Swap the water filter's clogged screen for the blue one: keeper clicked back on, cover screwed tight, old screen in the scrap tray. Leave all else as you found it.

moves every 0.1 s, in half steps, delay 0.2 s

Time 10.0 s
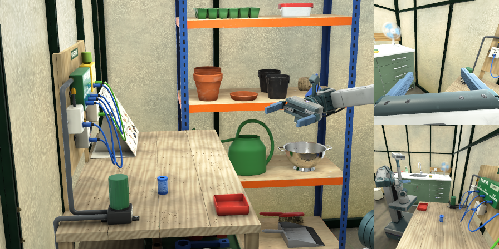C514 R568587617425507434434482573110e662568584

hold
R500496500
R500490500e500490500
R500480500e500480500
R500472500e500468500
R500464500e500462500
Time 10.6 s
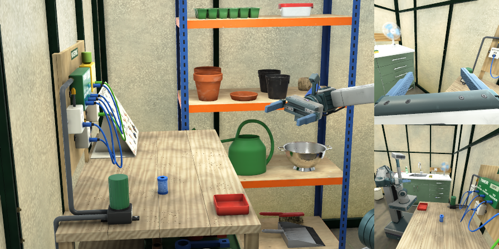C514 R568585617425507434435482573110e662566584

R500454500e500458500
R500446500e499456498
R500446500e499456498
R500454500e500456500
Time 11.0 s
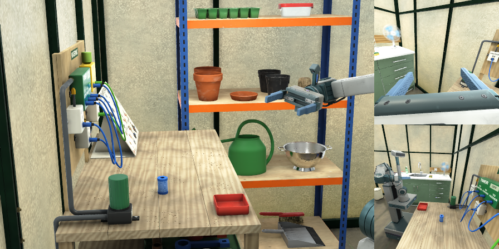C514 R568575617425507434434482573110e662558584

R500458500e500456500
R500458500e500456500
R500456500e500456500
R500456500e500456500
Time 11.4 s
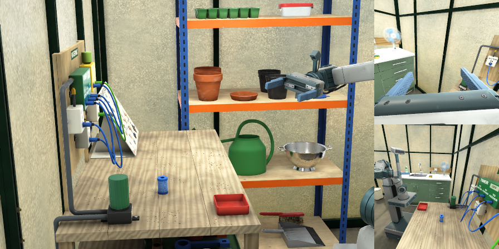C514 R568566617425507434434482573110e662549584

R500458500e500456500
R499458498e500456500
R500458500e500456500
R500456500e500456500
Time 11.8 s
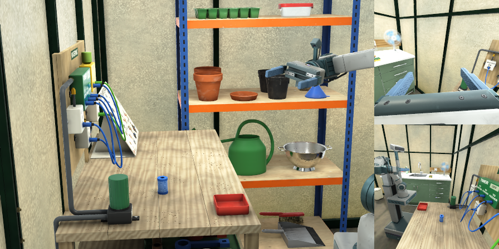C514 R568558617425507434435482573110e661542584

R500454500e500456500
R500456500e501456502
R500456500e500456500
R500458500e500458500
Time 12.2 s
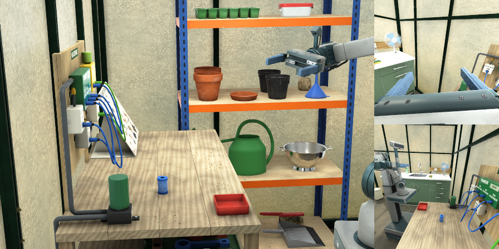C514 R568547617425507434434482573110e662530584

R500458500e500458500
R500458500e500458500
R500460500e500458500
R499458498e500458500
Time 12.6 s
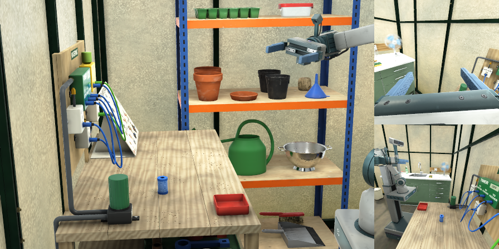C514 R568538617425507434435482573110e661521584

R500458500e500458500
R500458500e501458502
R500462500e501458502
R500466500e501458504
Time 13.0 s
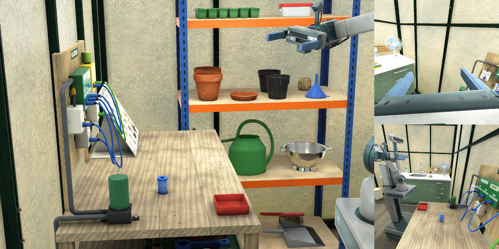C514 R568530617425507435435482573110e662513584

R500476500e501466504
R500486500e501482502
hold
hold
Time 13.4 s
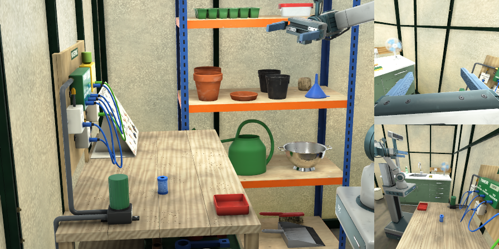C514 R568525617425507434434482573110e662506585

hold
hold
B504500504
B515500515
B531501532
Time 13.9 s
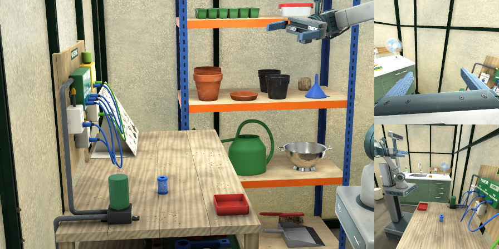C514 R568524617425507434434482573110e661506585

R491502499 B543502545
B544502546
B535501534
B518500517
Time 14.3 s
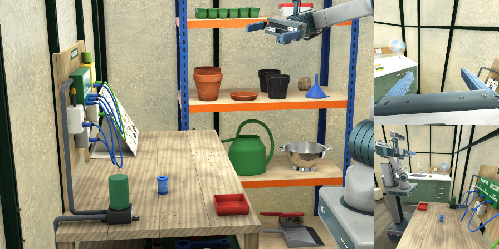C514 R549525610431507428428482567110e649506586

hold
R507498503
hold
hold
